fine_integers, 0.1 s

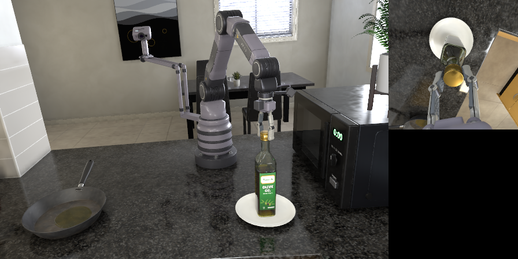R 223 422 1194, 1 1 -100, 23 97 1, 32. Camera 964 893 1522, -65 -69 -33, -71 70 -8
22300,42176,119379,3614,31121,196,3164

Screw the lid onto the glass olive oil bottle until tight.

22277,42075,118479,5812,30833,153,0
